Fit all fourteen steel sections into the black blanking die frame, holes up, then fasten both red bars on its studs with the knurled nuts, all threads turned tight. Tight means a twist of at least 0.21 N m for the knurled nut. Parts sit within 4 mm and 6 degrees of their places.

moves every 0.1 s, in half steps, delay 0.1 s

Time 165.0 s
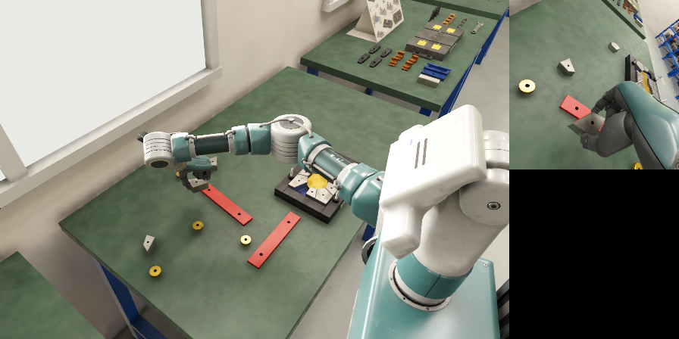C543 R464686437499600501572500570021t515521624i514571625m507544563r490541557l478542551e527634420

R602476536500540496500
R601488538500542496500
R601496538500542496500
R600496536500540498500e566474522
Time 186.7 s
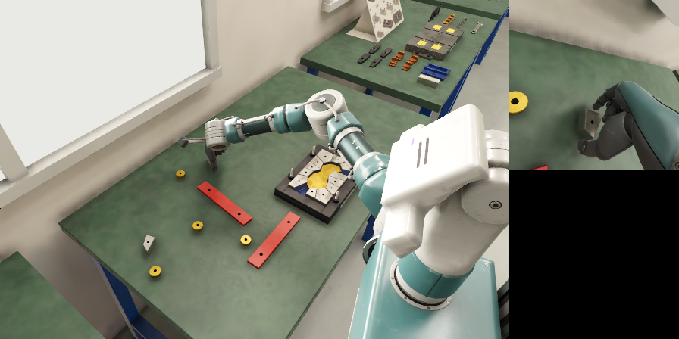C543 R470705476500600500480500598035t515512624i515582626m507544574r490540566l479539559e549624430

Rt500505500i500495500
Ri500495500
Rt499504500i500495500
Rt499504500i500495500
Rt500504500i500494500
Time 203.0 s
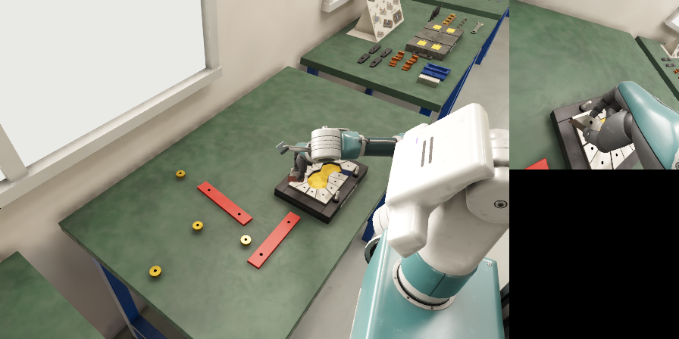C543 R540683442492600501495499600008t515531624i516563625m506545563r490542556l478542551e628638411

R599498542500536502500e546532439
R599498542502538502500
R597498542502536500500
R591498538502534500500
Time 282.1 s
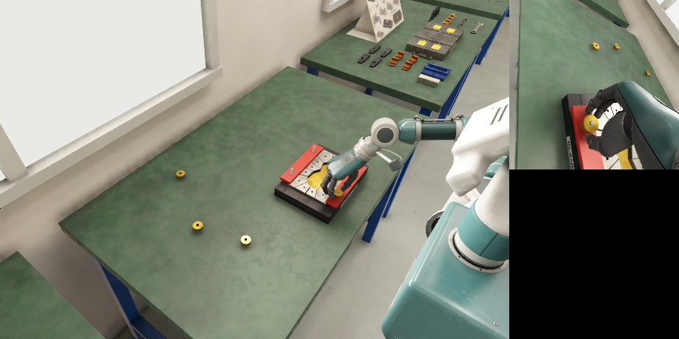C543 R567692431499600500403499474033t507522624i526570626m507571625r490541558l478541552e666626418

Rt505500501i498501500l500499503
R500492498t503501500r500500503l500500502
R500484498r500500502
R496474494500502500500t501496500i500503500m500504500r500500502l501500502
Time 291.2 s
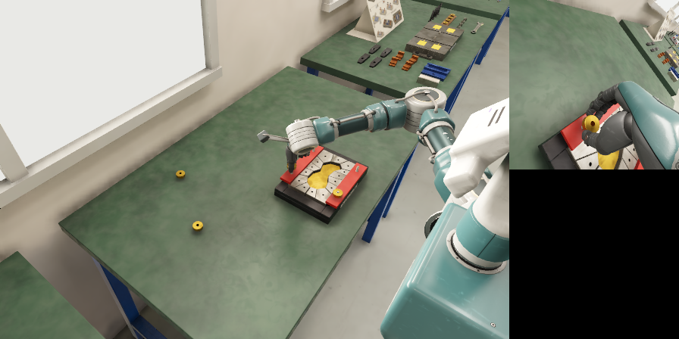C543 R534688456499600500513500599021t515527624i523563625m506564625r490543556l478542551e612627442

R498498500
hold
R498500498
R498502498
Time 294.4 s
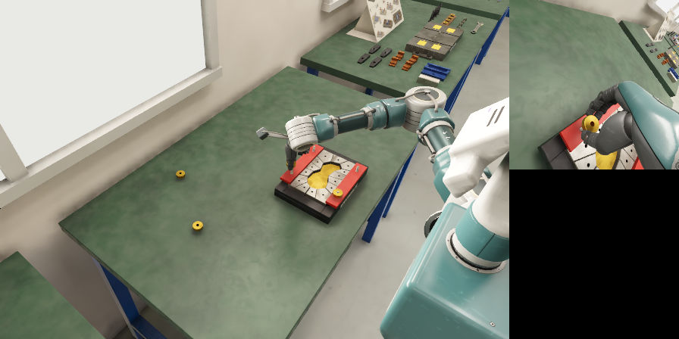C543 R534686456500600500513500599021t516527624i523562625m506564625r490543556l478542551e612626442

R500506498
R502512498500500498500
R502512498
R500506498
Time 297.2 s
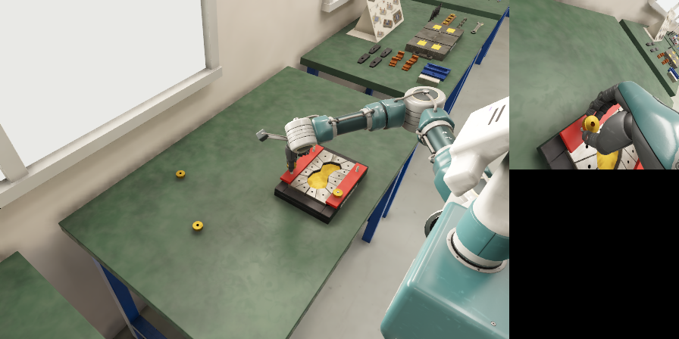C543 R534687457501600500513500599021t514527624i523562625m505564625r490543556l478542551e612626442

hold
hold
hold
R504504496
R506512496
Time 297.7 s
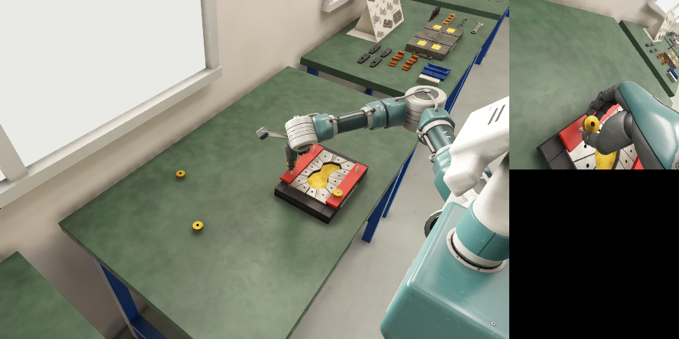C543 R534686457500600500513500599021t514527624i523562625m505564625r490543556l478542551e612626442

R506512496
R502506498
R498502498
R496500498
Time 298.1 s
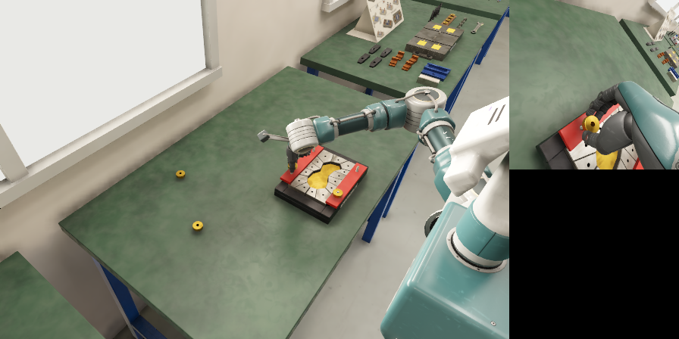C543 R535688456501600500513500599021t514527624i523562625m505564625r490543556l478542551e613627442

R496498496
R497498492t504527491i498488496
R501498492
R505498492
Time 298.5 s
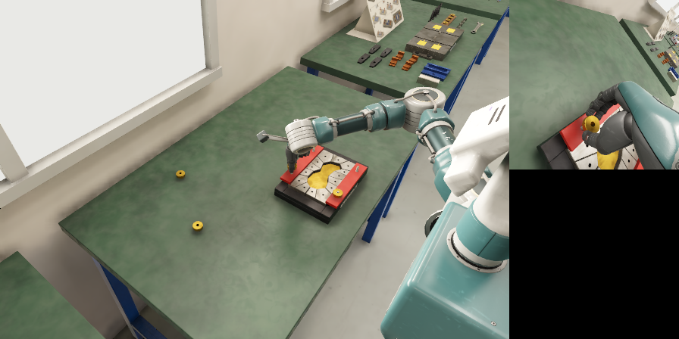C543 R534688456501600500514500599021t514527624i523562625m505564625r490543556l478542551e612627442

R506498496
R506498500
R502498502
R500498504
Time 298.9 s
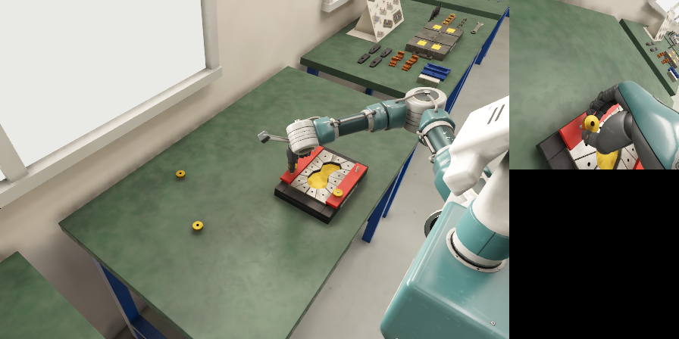C543 R535688456500600500513500599021t515527624i523563625m505564626r490543556l478542551e613627442

R496500502t502526491
R496500498
R498502496
R502504496
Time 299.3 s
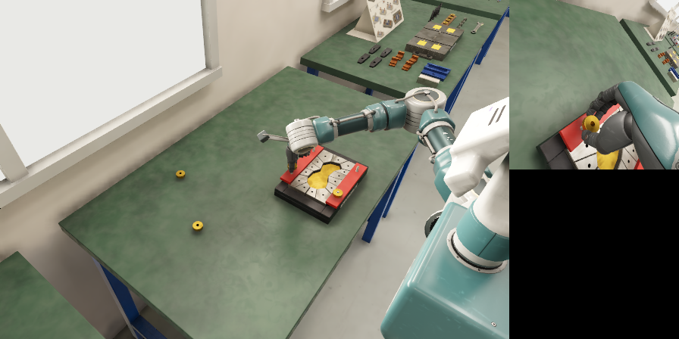C543 R534688457501600500513500599021t515527624i523563625m505564625r490543556l478542551e612627442

R502504496
hold
hold
hold
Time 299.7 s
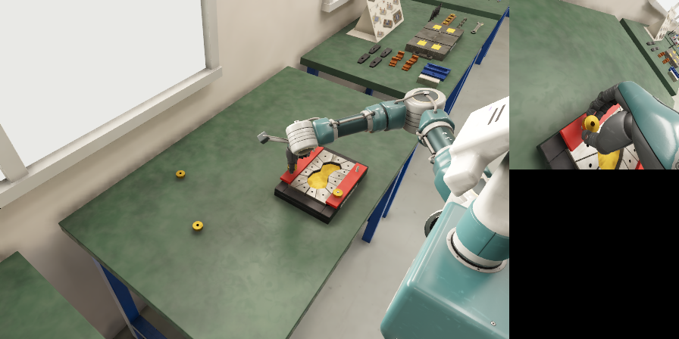C543 R535689456500600500513500599021t515527624i523563625m505564625r490543556l478542551e612627442

Rt501526491
R502502496
R504506496
R504510496500508500500
R502512496500524500500
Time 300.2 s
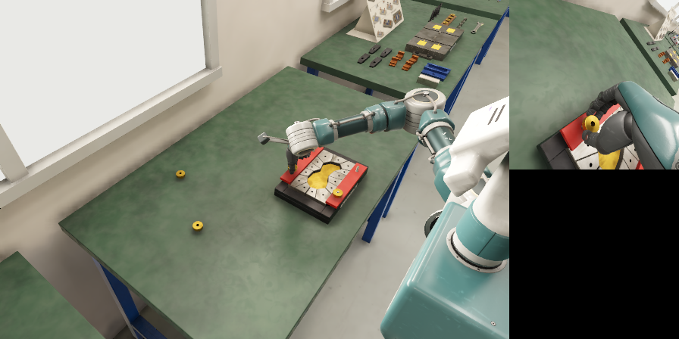C543 R535690456500600500513500599021t514527624i523563625m505564626r490543556l478542551e613628442

R502510496500542500500
R502504496500554498500e456502501
R504502496500556498500
R504500496500550498500
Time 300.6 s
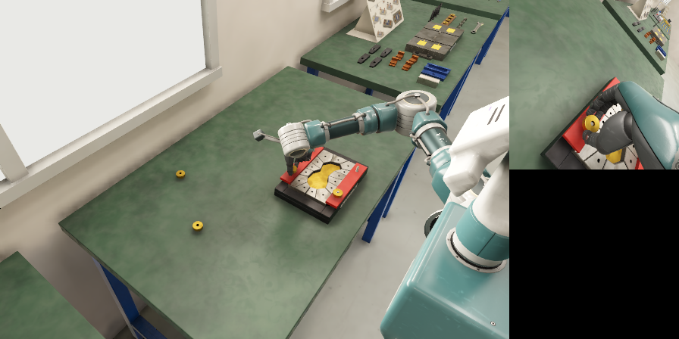C543 R535691456500600499538500592021t514527624i523563625m505564626r490543556l478542551e606629442

R504500496500536500500t501513496i499493498m500493497
Rt501500500i500499500m500499500
Rt500499500i500501500m500501500
R502500494t500499500i500502500m500502500
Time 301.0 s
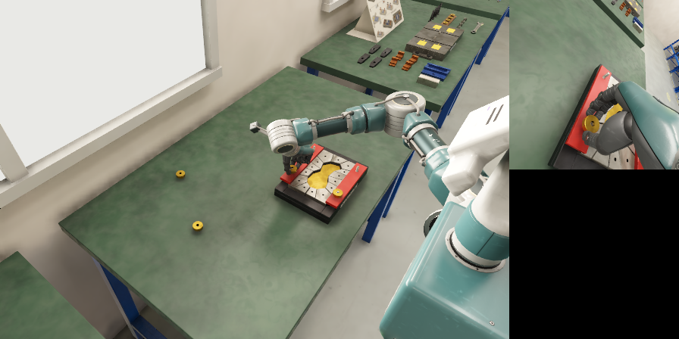C543 R535691457500600499561500579023t514526624i523563626m505565626r490543556l478542551e601630442

Rt499499500i500502500m500502500
R500500496t499498500i499502500m500503500
Rt500494500i499508500m500507500r500498504l500499503
Rt501496500i500508500
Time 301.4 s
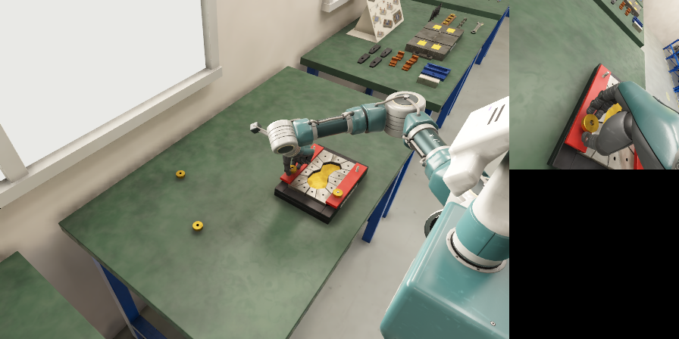C543 R535692456500600499561500579028t514524625i523566626m506567626r490543556l478542551e601630442

Rt501498500i501505500r500498507l501498506
Rm501501500r500500504l500499503
Rr500500504l500500503
Ri500499500l500500502
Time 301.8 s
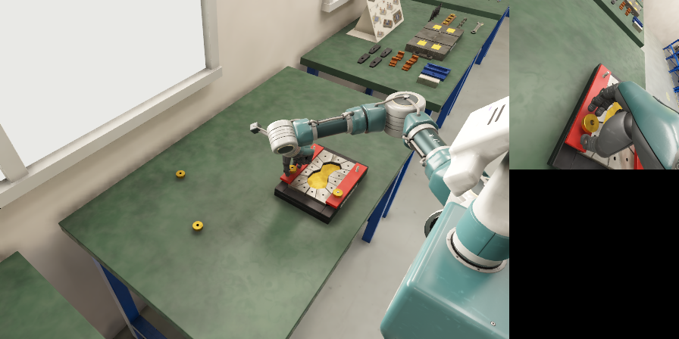C543 R535692456500600499561500580038t515520625i524573626m506573626r490541562l478540556e601630442

Rt500501500r500500502
Rl501500501
Rr500499501l501500501
R499500490r500499501
R496500476
R500500468l500500501e496492500
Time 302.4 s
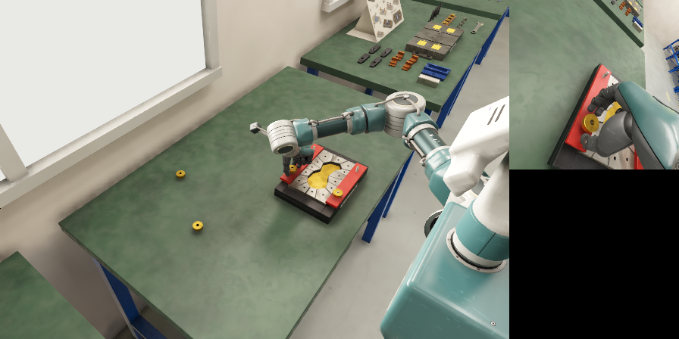C543 R535692456500600499561500580037t515521625i524573626m506573626r490540565l479540559e601630442

R508498469e502480502
R510498469i499495499e504480502
R506498468i499493499e498488500
R494500466i499491499e486488499
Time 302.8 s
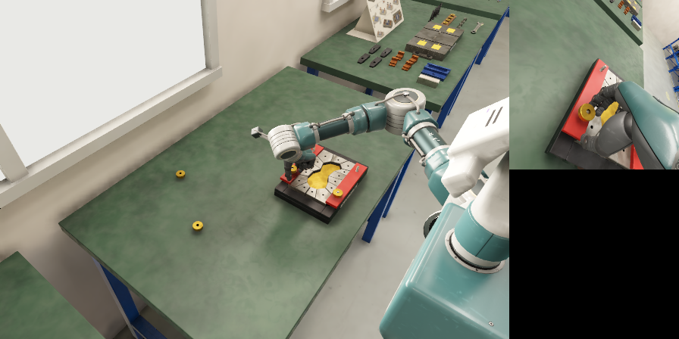C543 R536692451500600500561500579040t515521625i524579626m506573626r490540566l479540560e600628442

R482500471i499489498e476494498
R473500480i499488498e474492498
R467498490i500488498e476494498
R466496502i501492499
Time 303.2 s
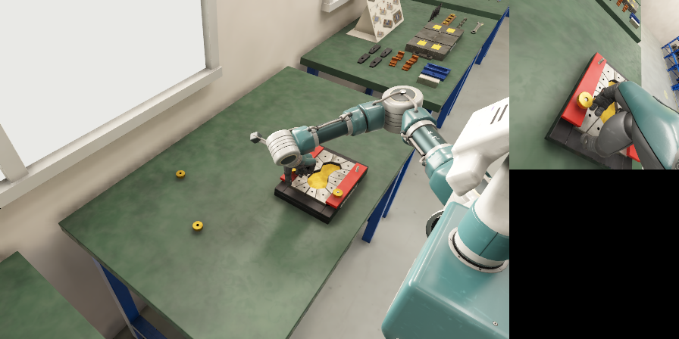C543 R535692445501600499561500579037t515521625i522574625m506573626r490540566l479540560e597626441

R471500512i502499500
R477500515i502502501
R477500519i501504501
R475504524i500506501m502504501
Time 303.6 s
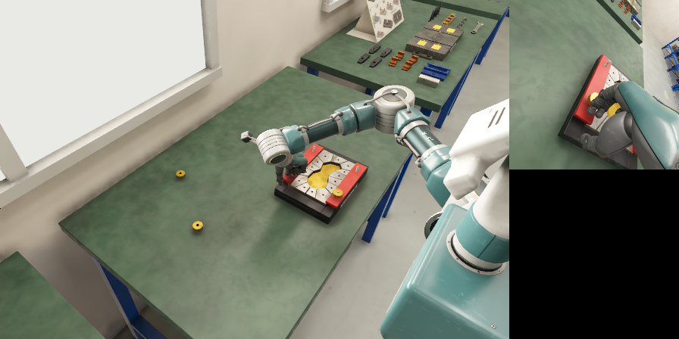C543 R529691446501600499561500579032t515521625i523566624m504569625r490540566l479540560e592626441

R482506529m502508502
R494506528m502511503
R508506528m502512503
R517506523m502513503
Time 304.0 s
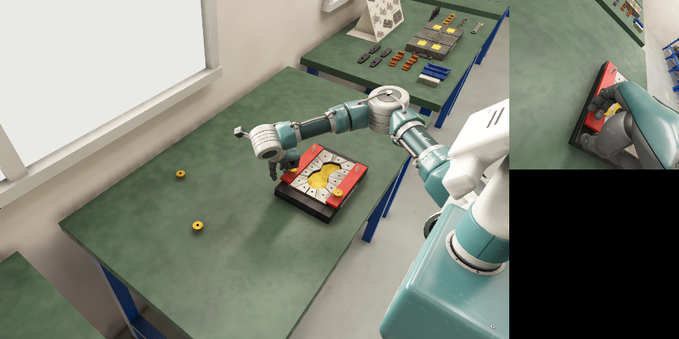C543 R524691451501600499561500579033t515521625i524572625m506566623r490540566l479540560e589626440

R527504516m501513503
R530502506
R532498496
R529498486m498500500
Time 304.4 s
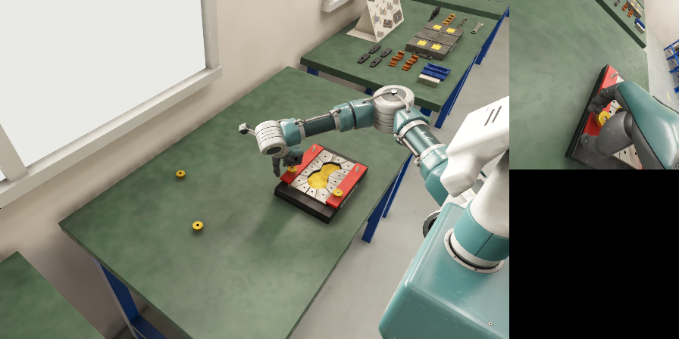C543 R528692456500600499560500580039t515521625i523572625m509579627r490540566l479540560e593626441

R525498482m498497499
R523500481m498496499
R523500477m499495499
R518500473m500495499e512498501
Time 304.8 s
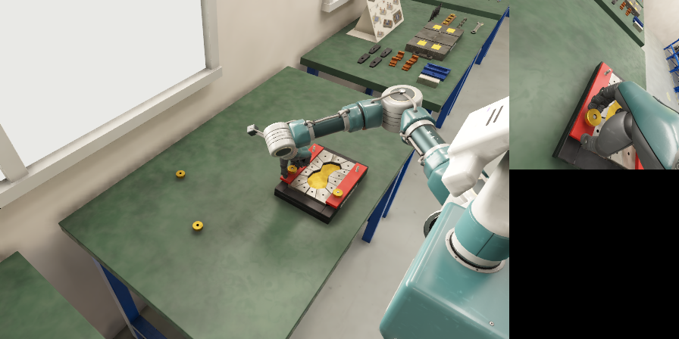C543 R534692454500600500561500580041t515521624i525576626m506578626r490540566l479540560e598626442

R512500469i498493500e502498500
R500500468i498491500e496496500
R490502469i499489499m500499500
R478500475i500489498
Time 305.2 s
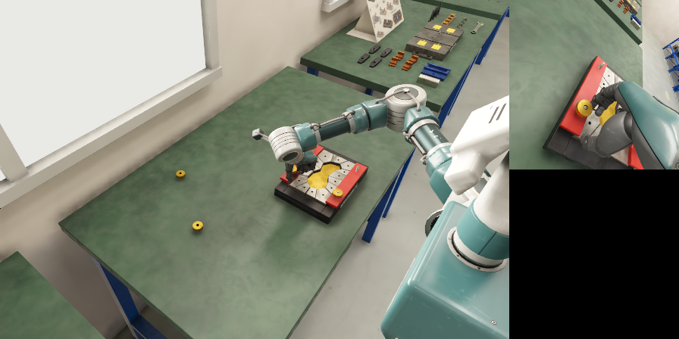C543 R537692449500600500561500579040t515521624i523579626m506574625r490540566l479540560e600625442

R471500484i500489498
R466498494i501490498
R466498506
R473500512i502501501
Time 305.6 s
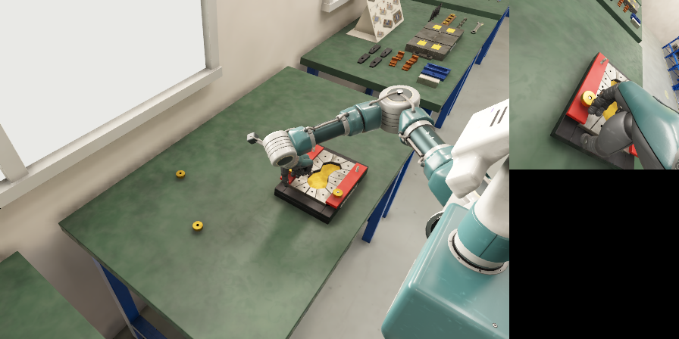C543 R532692445500600499561500579034t515521625i522566624m506573625r490540566l479540560e594626441

R477500515i501505501
R475502522i501506501
R476504526i500505501m502505502
R486506527m502509503
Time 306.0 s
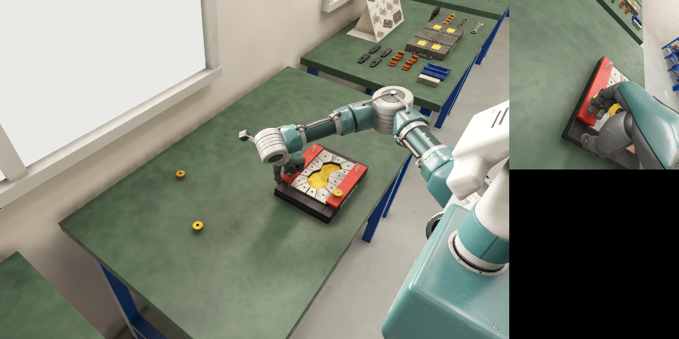C543 R527692448501600499561500579031t515521625i524570625m505566623r490540566l479540560e590626440

R498506528m502511503
R512506525m502513503
R521504523m502514504
R529502512m500513503
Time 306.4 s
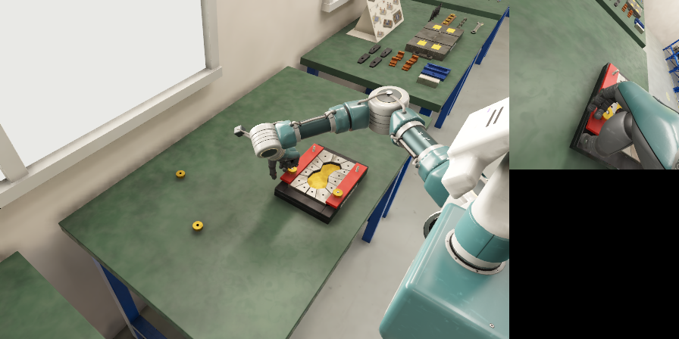C543 R525692453501600499560500580034t515521625i524573626m507568624r490540566l479540560e589626440

R532500502m500508502
R532500492
R527500484m498499500
R521498489m498496499e520492503
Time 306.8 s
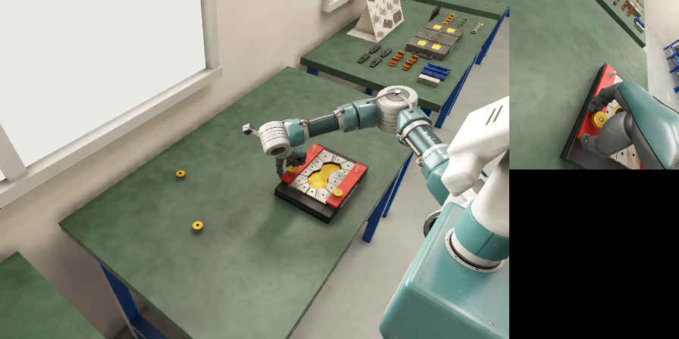C543 R531692455500600499561501580041t515521624i524573626m508581627r490540566l479540560e596626441

R518496503m499493499
R517494509m500494499
Rm500496499
R502498502
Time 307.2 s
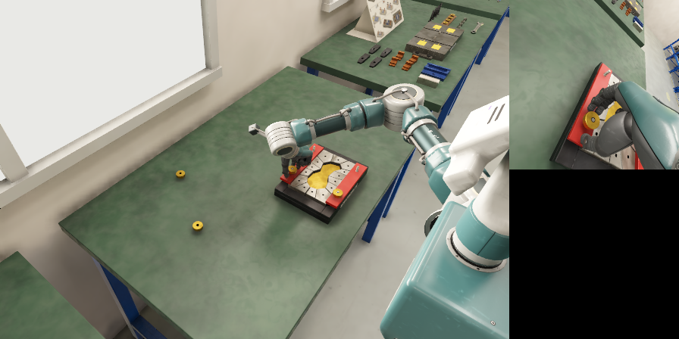C543 R535692455500600499561500580038t515521624i524573626m507575626r490540566l479540560e599625442

hold
hold
hold
R499500484
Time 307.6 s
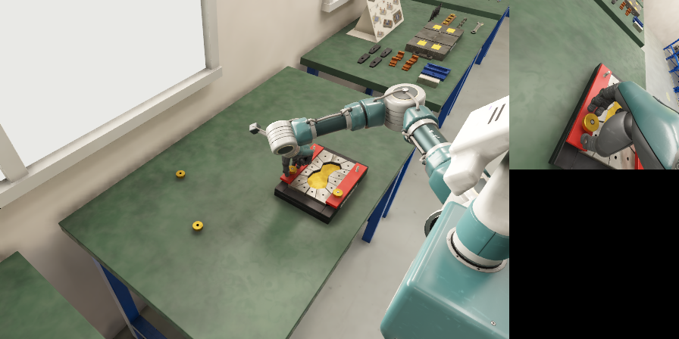C543 R535692456500600499561501580037t515521625i524573626m507573626r490540566l479540560e599625442

R500502472
R504502468
R510500469
R510500467i499494499
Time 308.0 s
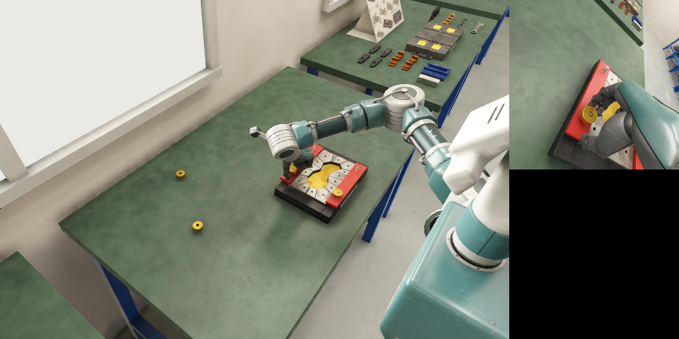C543 R535692452500600500561500579040t515521625i525579626m507573626r490540566l479540560e599625442

R502500466i498491499
R488500469i498489499
R476500475i499488498
R469500486i500488498
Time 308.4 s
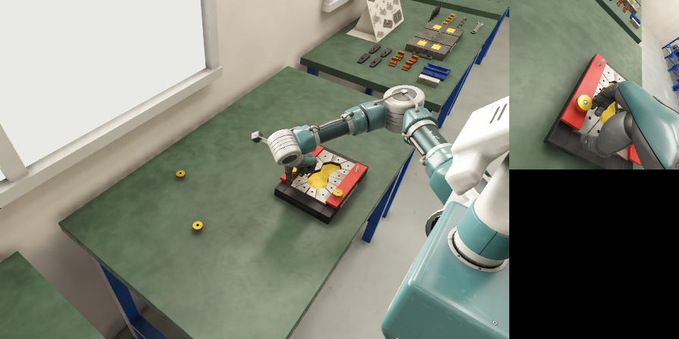C543 R536692446501600499561500579039t515521625i522578626m507573626r490540566l479540560e599626442

R466498496i501489498
R468498508
R475500512i501502501
R477500515i501505501
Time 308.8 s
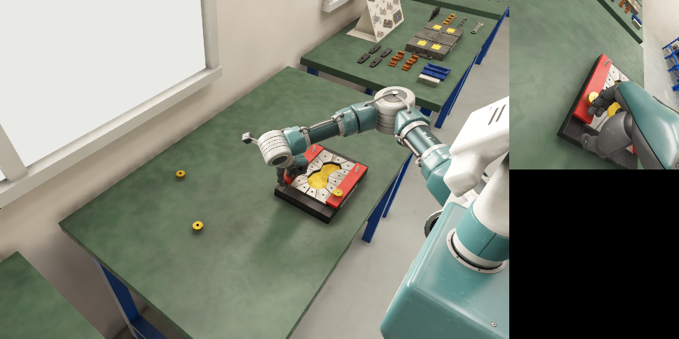C543 R530692446501600499561500579032t515521625i522565624m505572625r490540566l479540560e593627441

R473502522i501506501m501502500
R478504527i501504501m502505501e490492499
R488506529i500503501m502509503
R502504528m502511504
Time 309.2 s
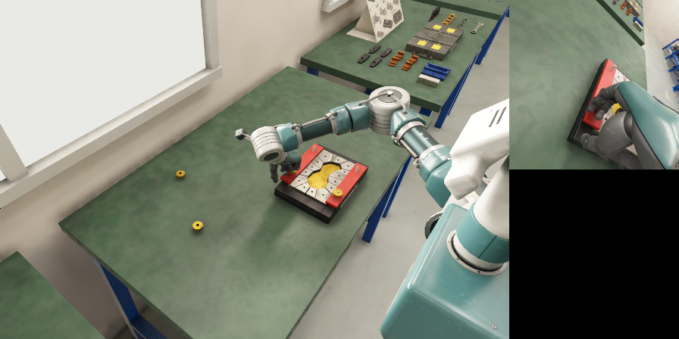C543 R525692450501600499561500579032t515521625i524572625m505565623r490540566l479540560e589626440

R512504525m502512504
R523504521m502513503
R531504510m501512502
R532500498
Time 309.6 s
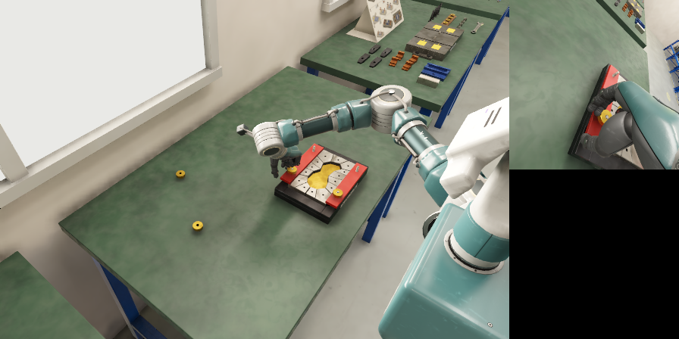C543 R527693455500600499560500580037t515521625i523573626m509575626r490540566l479540560e591626441

R531500488
R525498484m498499500
R523498481m498496500
R523500479m498493499
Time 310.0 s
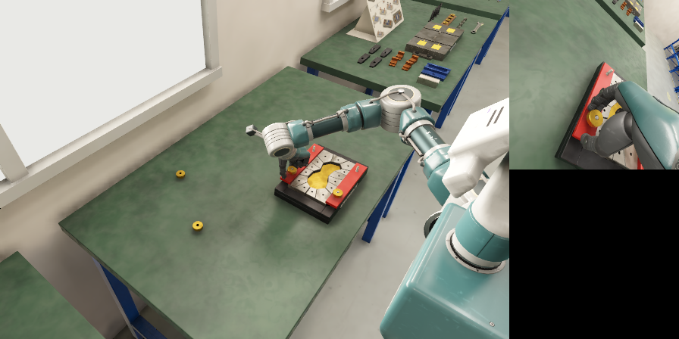C543 R533693454500600499560500580042t515521624i524575626m507581627r490540566l479540560e597626441

R522500475i499496499m499493499
R514500469i499493499m500496499
R504500468i499491499
R492500468i499490499
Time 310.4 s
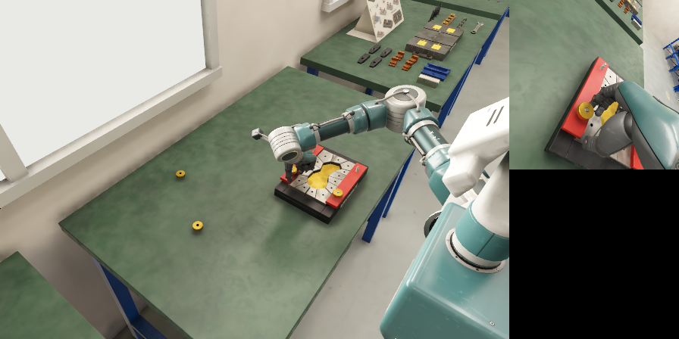C543 R537693450500600500561500579040t515521624i524579626m506573626r490540566l479540560e600626442

R482498471i499489498
R473498480i499487498
R465498490i500488498e470496496
R466498502i501493499e472494496
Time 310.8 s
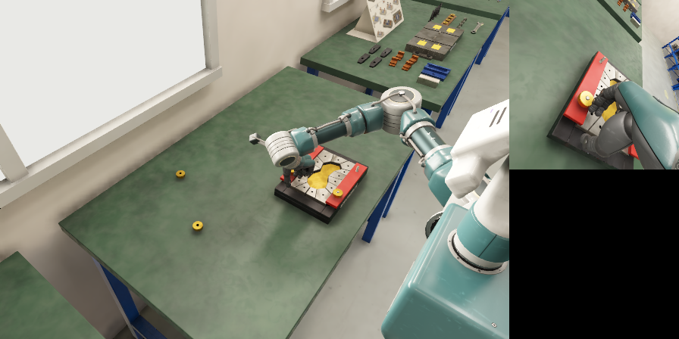C543 R534693445501600499561500579035t515521625i522569624m506573625r490540566l479540560e597627441

R473500512i501500501
R479500515i501505501
R475500518i501507501
R473504524
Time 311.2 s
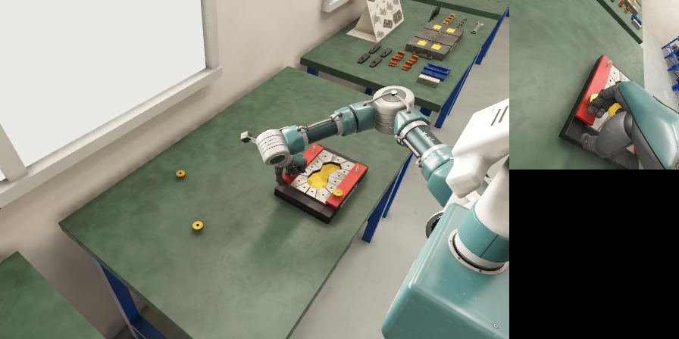C543 R529692447501600499561500579032t515521625i523569625m504569624r490540566l479540560e592626441

R480504527m502507502
R490504529m502510503
R498504528m502511503
R506504532m502512503
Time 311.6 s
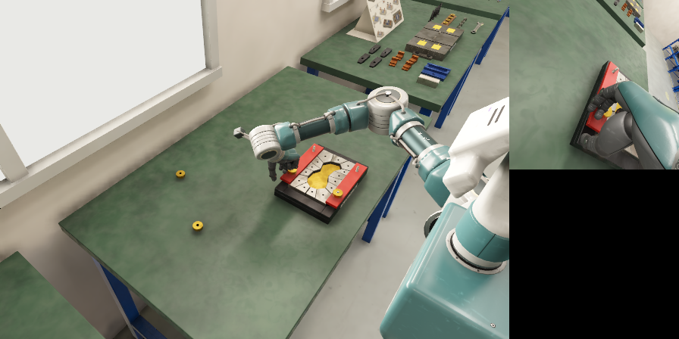C543 R524692452501600499561500580033t515521625i524573625m506567624r490540566l479540560e588626440

R516502531m501509502
R527496520m499500500
R536496506m499496499
R542496491m499495499
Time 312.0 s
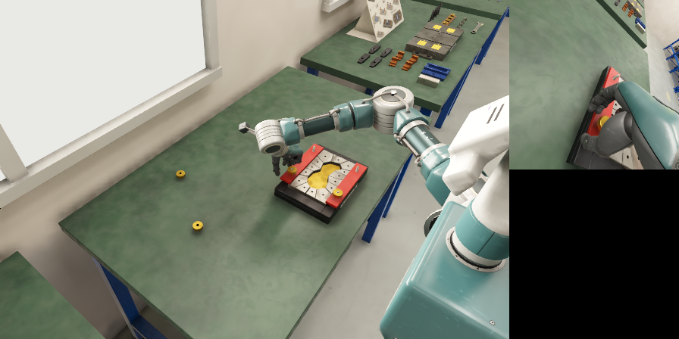C543 R528693458500600499561501579038t515521624i524573625m507577626r490540566l479540560e592626441

R539498482
R525498482e520492503
hold
R500496496
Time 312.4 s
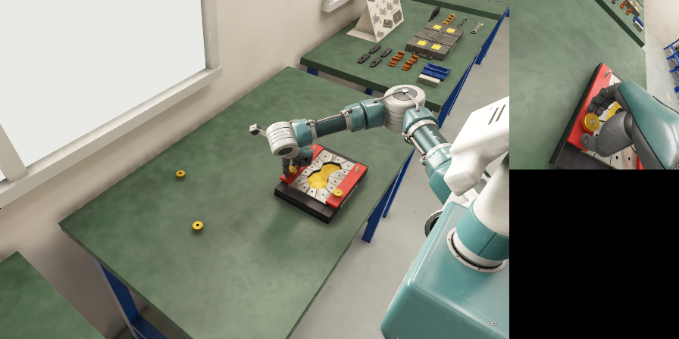C543 R535693456500600499561501580037t515521624i524573625m507573625r490540566l479540560e599626442

hold
hold
hold
R502498498502484500500
R500498498502464502500
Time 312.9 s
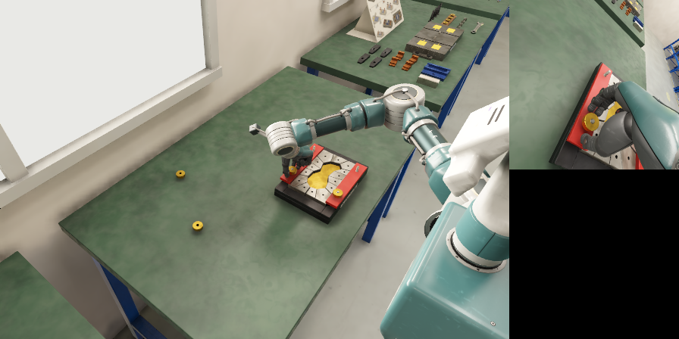C543 R535693456500600499561501580037t515521624i524573625m507573625r490540566l479540560e599625442

R502498496502432502500
R502498496500404500500
R504498498500388500500e600490494
R504498498500384500500
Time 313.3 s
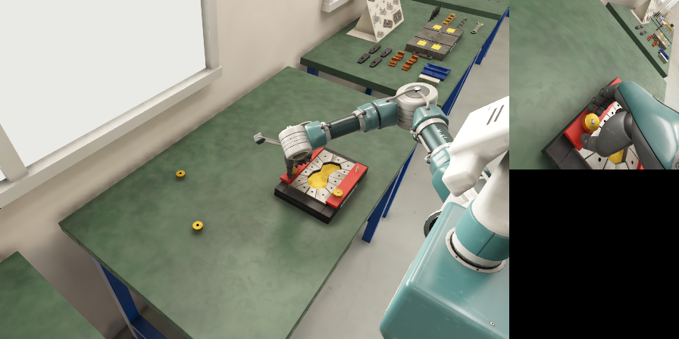C543 R535692456500600500520500598037t515521625i524573625m507573625r490540566l479540560e610624442

R502500496500384500500
R502500498500386500500
R502498498500398500500
R502498500500412502500
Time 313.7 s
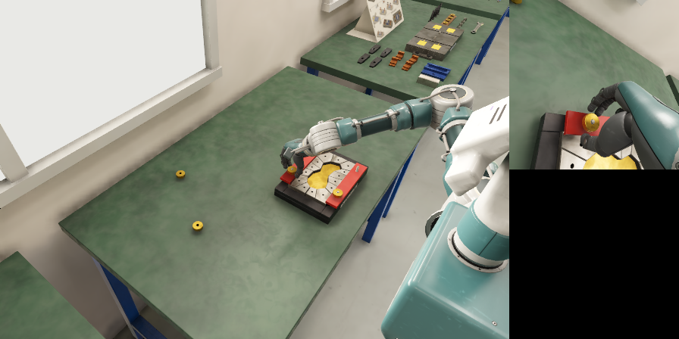C543 R535693455501600500442501582037t515521625i524573625m506573625r490540566l479540560e630623439

R500500498498420502500
R500500500498426502500
R500498500498430502500
R500496500500432500500
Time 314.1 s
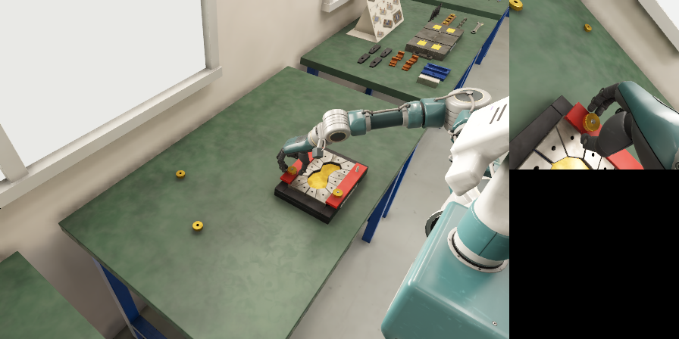C543 R536693456501600500407501536037t515521625i524573625m507573625r490540566l479540560e637624437

R498496498500432500500
R500498498500430500500
R500500498498420500500
R500500496498410502500
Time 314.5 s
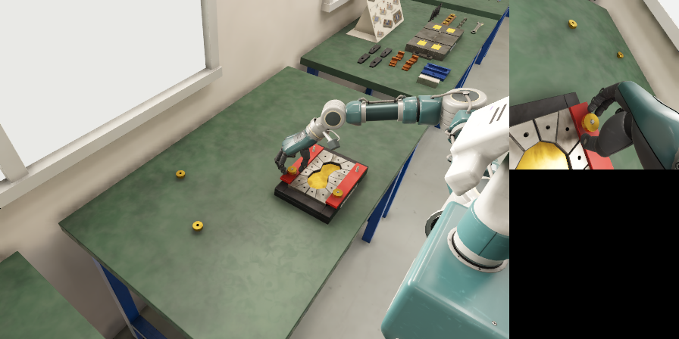C543 R535692456501600501401501488037t515521625i524573625m506573625r490540566l479540560e634625438

R498498496498400502500
R498498496500392500500
R498498496500386500500
R498498496500384500500t500501500m500498500
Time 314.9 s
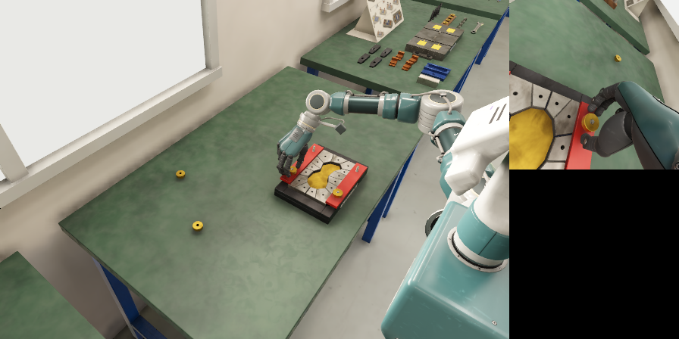C543 R535692456500600500431500427037t515521625i524573625m506573625r490540566l479540560e620628441

R500498496500406498500t500505500i500496500m500495500
R500498494502436498500m500495500
R504498494502464498500t500505500i500496500m500494500
Rt500500499i500496500m500495500
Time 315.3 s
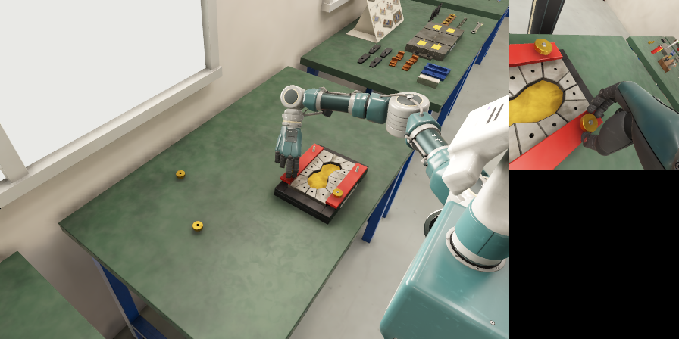C543 R535692456499600500490500400030t515524625i524570625m506569625r490540566l479540560e603631442

Rt500500499i500496501m500494500
Ri500496500m500494500
Rt501500500i500495500m500500499
Ri500494499
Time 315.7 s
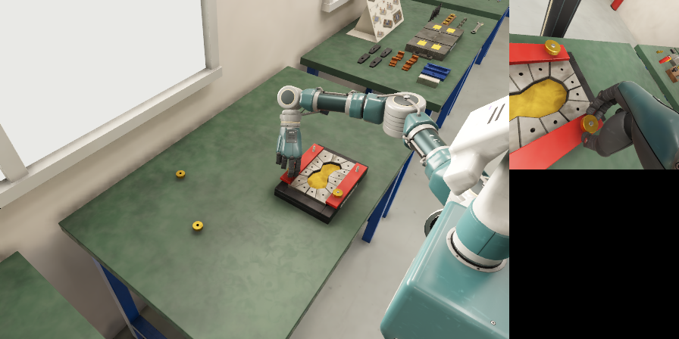C543 R535692456499600500497500400026t515524624i524565626m507563626r490540566l479540560e601631442

Rt501504499i499498499m500495498
R500498498500510500500t501511498i499495498m499492498r500500498l500500498e504494500
R500498498500528500500t501516497i498493498m499490498r500500497
R500498498500558500500t501514497i499493498m499492497r500500497l501500497
